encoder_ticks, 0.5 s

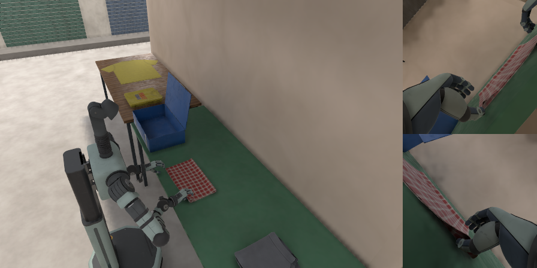R joints 33 51 82 122 -67 30 -151, 456 -138 25, 67 15 -73, 71 16 69, 32, tips 13 18 104, 18 63 106, 3 63 105, -11 63 102. L joints 13 47 86 131 -84 13 -173, 380 141 41, 75 -10 -65, -64 9 -76, 39, tips 12 -13 105, 18 -65 105, 3 -65 105, -11 -66 102. Torso joints 708. Base. Camera 18 -1154 1330, 37 71 -59, 89 -45 2
2426,2630,2979,3436,1285,2388,334,32,13,18,104,18,63,106,3,63,105,-11,63,102,2195,2581,3022,3541,1094,2192,79,39,12,-13,105,18,-65,105,3,-65,105,-11,-66,102,708,0,0,2048

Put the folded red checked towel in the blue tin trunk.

2438,2629,2981,3423,1302,2396,355,34,12,17,105,18,61,106,3,62,105,-11,62,102,2196,2581,3022,3541,1095,2192,79,40,12,-13,105,18,-65,105,3,-65,105,-11,-66,102,708,0,0,2048
